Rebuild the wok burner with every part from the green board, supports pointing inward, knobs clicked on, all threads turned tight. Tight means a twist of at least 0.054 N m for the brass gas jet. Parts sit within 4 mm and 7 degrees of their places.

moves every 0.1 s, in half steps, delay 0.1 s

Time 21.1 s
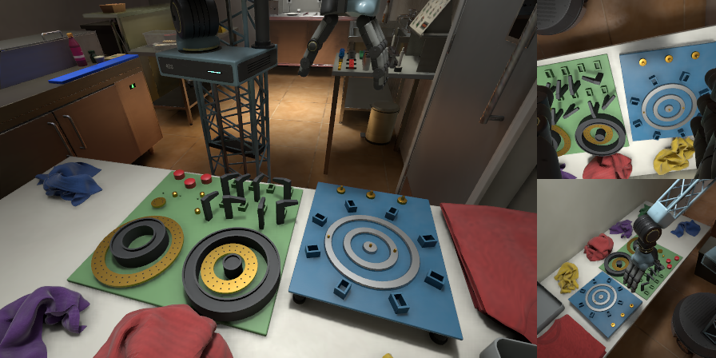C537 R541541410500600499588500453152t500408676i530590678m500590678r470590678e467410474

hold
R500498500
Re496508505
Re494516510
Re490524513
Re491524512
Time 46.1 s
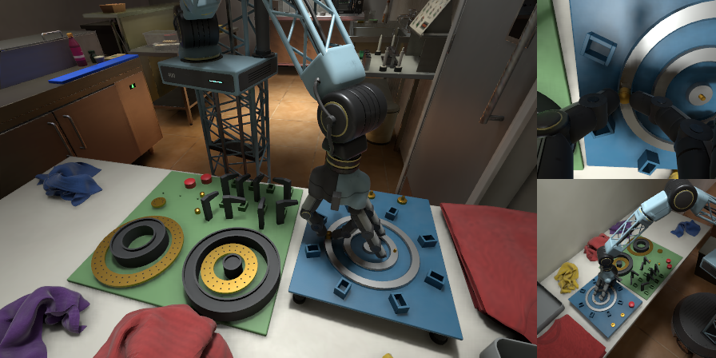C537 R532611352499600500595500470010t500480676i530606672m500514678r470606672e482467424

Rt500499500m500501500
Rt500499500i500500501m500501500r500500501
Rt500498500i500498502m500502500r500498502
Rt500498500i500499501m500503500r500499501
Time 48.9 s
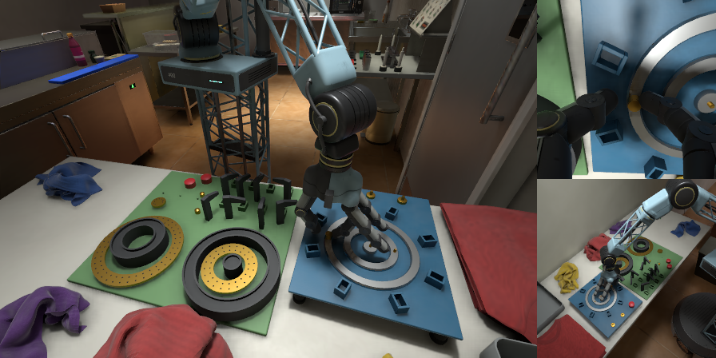C537 R529612352500600500596500470023t500478676i530621660m500524679r470621660e479467423

R528498473i500505496m500494499
R543500494m500497499r500503497
R529502518i500503497
R514498536m500501500
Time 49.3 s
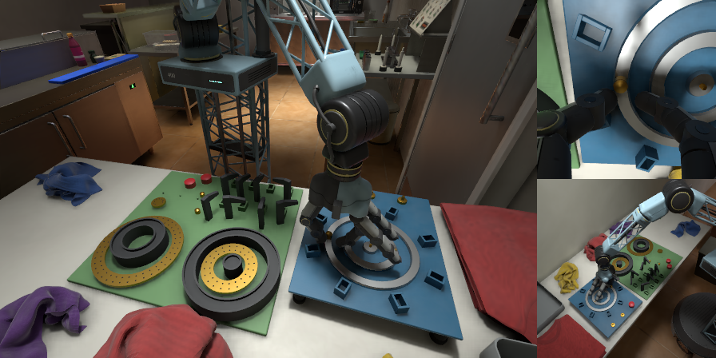C537 R533612348500600500595500470019t500476676i530625657m500519678r470625657e481470422

R516498545
R503500540t500504499
R475500529t500506499
R457498506
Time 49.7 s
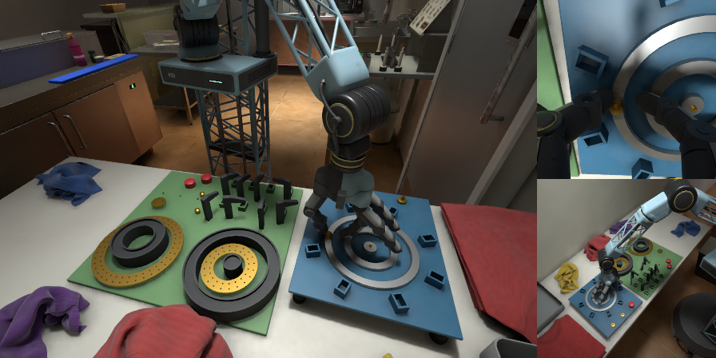C537 R534612355500600500595500470021t500476676i530625656m500520678r470625656e482465425

R468498483t500501500
R484500465
R486502460
R499500465m500495499
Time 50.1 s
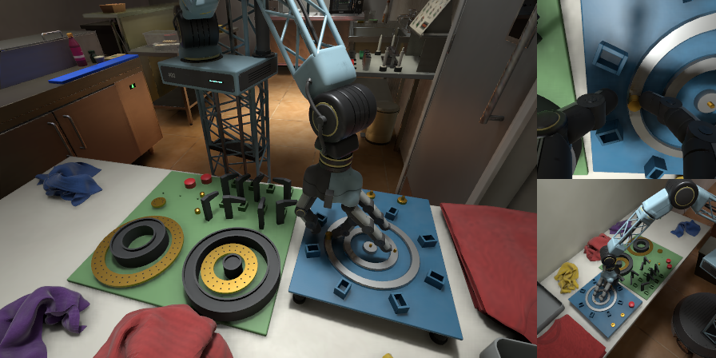C537 R529612352500600500595500470023t500478676i530625656m500525679r470625656e479467423

R528500473m500494499
R543500494
R531502519m500499500
R514498536m500501500
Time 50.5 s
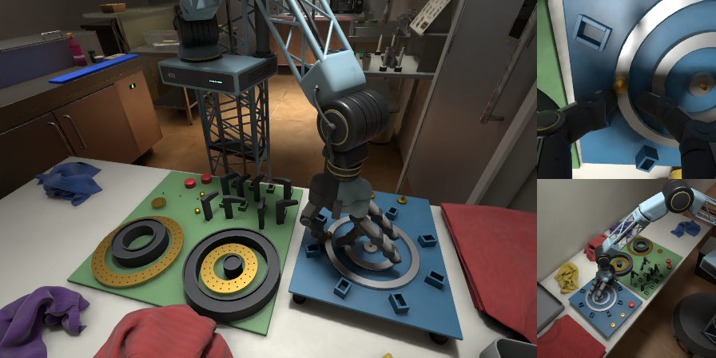C537 R533612348500600500595500470019t500477676i530625656m500519678r470625656e481470422

R516498545
R503500540e508476518
R475500529t500506498
R457498506t500504499
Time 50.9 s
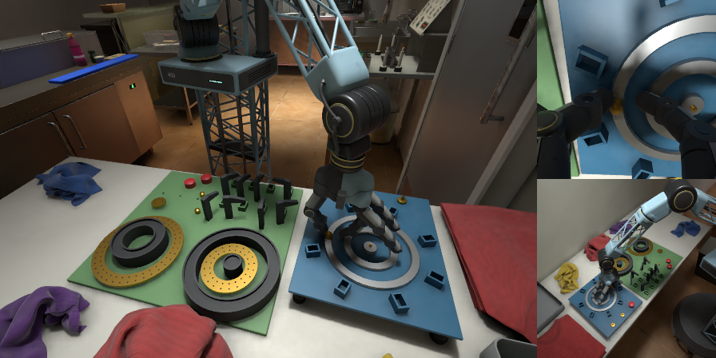C537 R534612356500600500595500470021t500476676i530625656m500520678r470625656e482465425

R466498482t500501500
R484500465
R486502460
R500500463m500495499
